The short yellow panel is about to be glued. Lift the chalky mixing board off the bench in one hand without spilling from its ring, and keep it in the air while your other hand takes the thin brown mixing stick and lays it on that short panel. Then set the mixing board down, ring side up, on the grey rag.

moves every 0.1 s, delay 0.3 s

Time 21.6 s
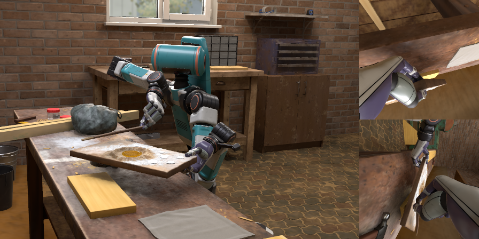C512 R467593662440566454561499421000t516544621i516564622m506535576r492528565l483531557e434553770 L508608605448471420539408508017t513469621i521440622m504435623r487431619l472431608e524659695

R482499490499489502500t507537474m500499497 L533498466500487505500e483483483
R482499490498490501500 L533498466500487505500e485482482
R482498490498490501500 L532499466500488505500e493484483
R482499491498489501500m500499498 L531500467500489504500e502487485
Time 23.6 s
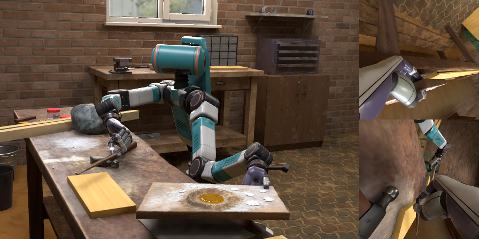C512 R445613638474558423595500468000t516544621i516564622m507533571r492529564l483531557e434587762 L560614555499470405528409529017t513469621i521440622m504435623r487431619l472431608e527637670

hold
hold
R500499501
L500497501498500504500
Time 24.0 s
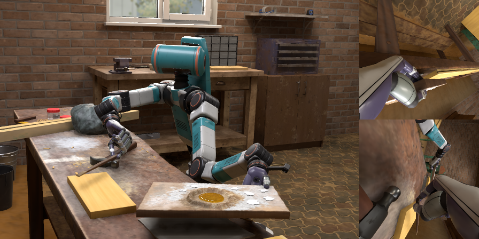C512 R445614638474558423595500468000t516543621i516564622m507533571r492529564l483531557e435588761 L561614555499468405529409530017t513469621i521440622m504435623r487431620l472432608e527637671

R500500501
R501503501
R501507501
R500510501
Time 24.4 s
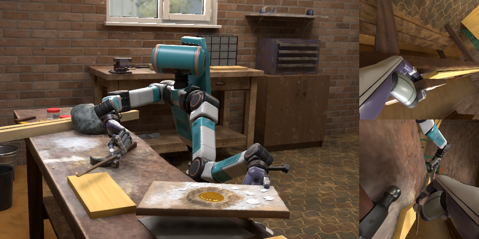C512 R445614638474558423595500468000t516543621i516564622m507533571r492529564l483531557e435588761 L561614556499468405529409530017t514469621i521440622m504435623r487431620l472432608e527638671

R500510501
R500509501
R501506501
R500503501
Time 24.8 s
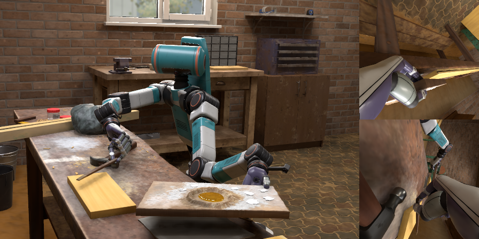C512 R445618638474558423595500468000t516543621i516564622m507533571r492529564l483531557e435591761 L561614556499468405529409530017t514469621i521440622m504435623r487431620l472432608e527638671

R500501502t503520490i503476492r500500499
R500500502t501500500i499500500r500500501l500500501
Rt500500499i501501500r499500500l499500500
Rt500500499r500500499l500500499
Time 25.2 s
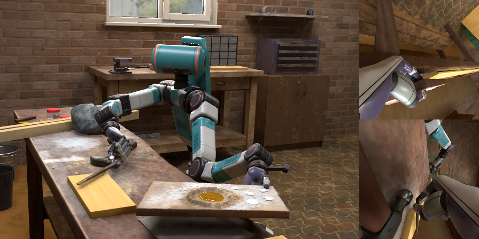C512 R445621638474558423595500468000t516543621i516564622m507533571r492529564l483531557e435593761 L561614556499468405529409530017t514469621i521440622m504435623r487431620l472432608e527638671

Rt500500499i501500500r500500499l501500500
Rt500499500l501500500 Li499512496r500508498l497506500
Rt500493500i500506500m500500504r500500503l500499504
Rt499488501i499509500m500501506r500499506l500500506
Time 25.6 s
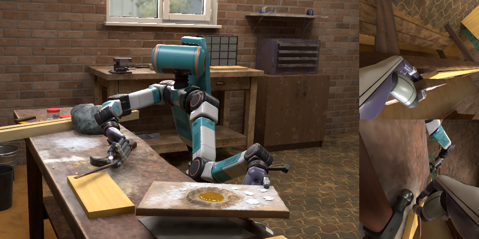C512 R445621638474558423595500468000t516541621i516566623m507533570r492529564l482531556e435593761 L561614556499468405529409530017t514469621i521440622m504435623r487431620l472432608e527638671

Rt499487501m500502511r499501509l500501509
Rm500502507l500501505
Ri499501500m500503505l500500506
Ri499499500m500501505r500501503l500501505
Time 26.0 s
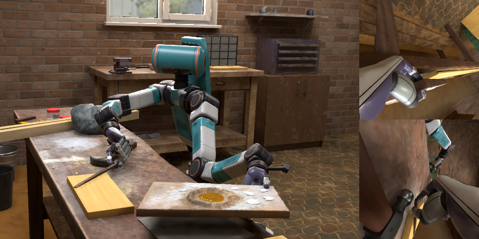C512 R445621638474558423595500468005t515533621i516572623m507533575r492528569l483531561e435593761 L561614556499468405529409530017t514470621i521440622m504435623r487431620l472432608e527638671

Ri500498500m500501506r500501503l500500504
Ri500497500r500501503l500501502
Ri500497500l500501502
Ri500497500l500501502
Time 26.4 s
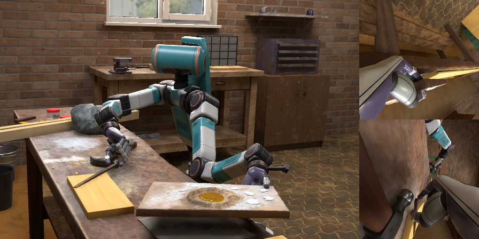C512 R445621638474558423595500468013t515527622i515574623m507536583r492530576l482532568e435593761 L561614556499468405529409530017t514470621i521440622m504435623r487431620l472432608e527638671

Ri500497500
hold
hold
hold
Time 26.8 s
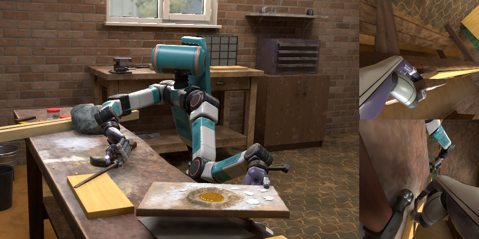C512 R445621638474558423595500468012t515527622i515571623m507536587r491531578l482532570e435593761 L561614556499468405529409530017t514470621i521440622m504435623r487431620l472432608e527638671

hold
hold
hold
hold
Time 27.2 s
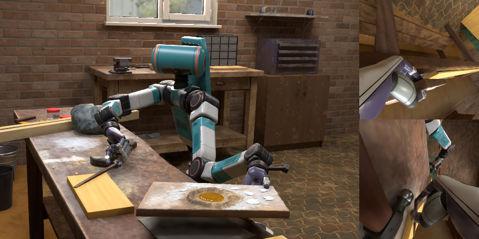C512 R445621638474558423595500468011t515527622i515569623m507536587r491531578l482532570e435593761 L561614556499468405529409530017t514470621i521440622m504435623r487431620l472432608e527638671

hold
hold
hold
hold
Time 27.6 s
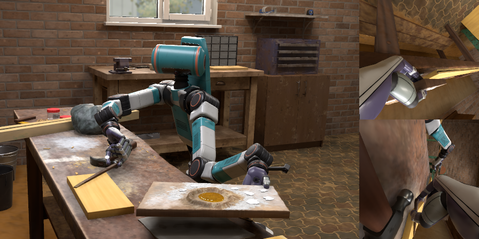C512 R445621638474558423595500468011t515527622i515569623m507536587r491531578l482532570e435593761 L561614556499468405529409530017t514470621i521440622m504435623r487431620l472432608e527638671

hold
hold
hold
R501496503t500495500i500505500 L500500501
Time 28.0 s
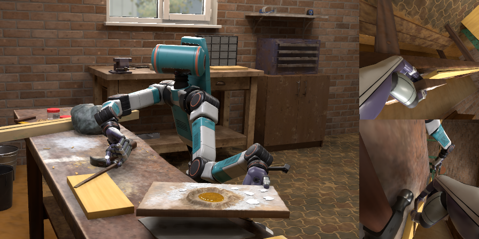C512 R445621638474558423595500468011t515527622i515569623m507536587r491531578l482532570e435593761 L561614556499468405529409530017t514470621i521440622m504435623r487431620l472432608e527638671

R503492507t500493500i500506500 L500504501
R504487512 L500509501498500504500
R506482515e485484514 L500512500498500503500
R506475518e484478517 L500514500
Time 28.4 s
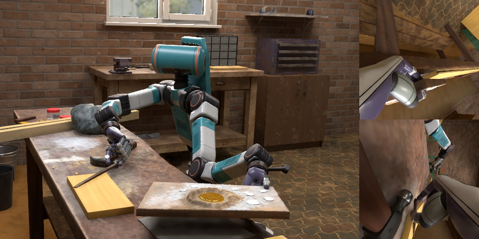C512 R445620639474558423595500468015t515524622i515571623m507536587r491531578l482532570e434593762 L561615556499468405529409530017t514469621i521440622m504435623r487431619l472432608e526638671

R506469519e485475517 L501514501
R505464519e487474516 L501512501498500504500
R505460518e490472515 L500508501498500503500
R505459518e492474516 L500504501499500502500
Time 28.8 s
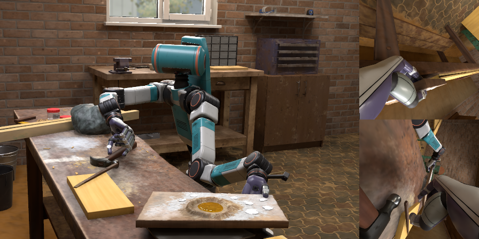C512 R447612645474558422595500468021t515520622i515575623m507536587r491531579l482532570e428586767 L561622555499468405528409530017t514470621i521440622m504435623r487431619l472432608e526640673

R504462517e494477514 L500501501500500500500
R503471513e497481509 L501499501500500498500
R502481508 L500499501501500497500
R501490504 L500498501501500497500l497506499
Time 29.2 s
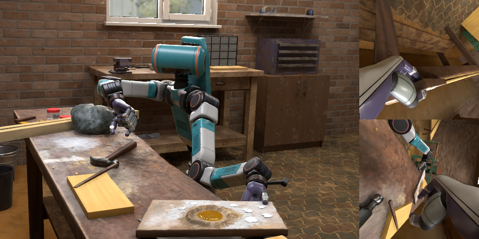C512 R449595653474558422595500468021t515520622i515575623m507536587r491531579l482532570e422574774 L561626556498469405525408530017t514469621i521440622m504435623r487431619l472432608e526642674

R500496502 L500498501500500498500
Lt514458471i499515495
Lr501506499l499503500
hold
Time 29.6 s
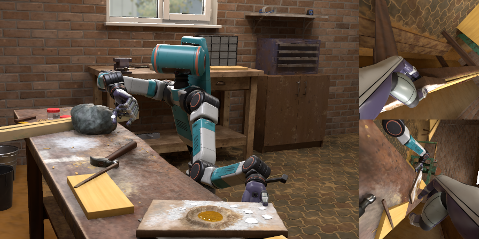C512 R449589656474558423595500468021t515520622i515575623m507536587r491531579l482532570e421568777 L561627556496472404517405527016t516468621i521438622m504435623r487432619l470434608e527642674

hold
Lr501507498l500505499
hold
L501499501501500499500t510468483i499511497m500510497r500505499l500503500
